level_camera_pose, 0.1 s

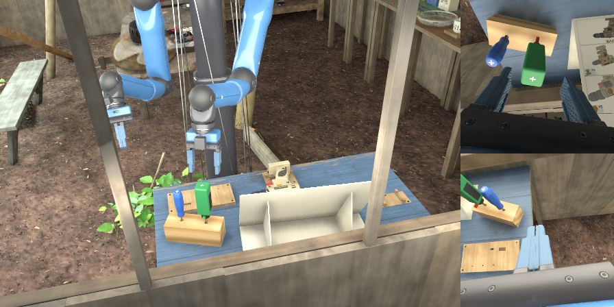R -408 740 1178, 18 72 -67, -97 0 -26, 0. L -131 765 1052, -5 97 -23, 98 1 -20, 71. Base. Camera 1854, -4 56 83, 100 7 0
R398685545518572433403500474000 L467691513495597477598501480071 B500500500

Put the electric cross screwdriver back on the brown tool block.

R398685545518572433403500474015 L470687519495597478598501480071
